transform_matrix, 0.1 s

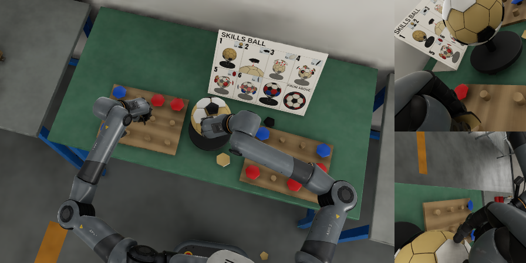R 580 74 1029, 55 8 -83, -39 90 -17, 22, tips 17 20 124, 26 73 125, 6 44 75, -13 40 67. L 608 343 928, 1 1 -100, -64 76 1, 0, tips 17 -40 123, 24 -54 125, 6 -56 125, -14 -42 56. Base. Camera 103 66 2334, 32 4 -95, 13 -99 0
right matrix: -0.738 -0.393 0.549 0.580 -0.421 0.904 0.081 0.074 -0.528 -0.171 -0.832 1.029; gripper: 0.022; thumb: 0.017 0.020 0.124; index: 0.026 0.073 0.125; middle: 0.006 0.044 0.075; ring: -0.013 0.040 0.067
left matrix: -0.765 -0.644 0.007 0.608 -0.644 0.765 0.014 0.343 -0.014 0.006 -1.000 0.928; gripper: 0.000; thumb: 0.017 -0.040 0.123; index: 0.024 -0.054 0.125; middle: 0.006 -0.056 0.125; ring: -0.014 -0.042 0.056
base: 0.000 0.000 0.000

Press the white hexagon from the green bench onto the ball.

right matrix: -0.806 -0.398 0.438 0.581 -0.421 0.906 0.048 0.074 -0.416 -0.145 -0.898 1.031; index: 0.026 0.074 0.125; middle: 0.006 0.043 0.075; ring: -0.013 0.040 0.066
left matrix: -0.765 -0.644 0.006 0.608 -0.644 0.765 0.013 0.343 -0.013 0.006 -1.000 0.928; thumb: 0.018 -0.047 0.121; index: 0.024 -0.048 0.123; middle: 0.006 -0.054 0.124; ring: -0.013 -0.042 0.056
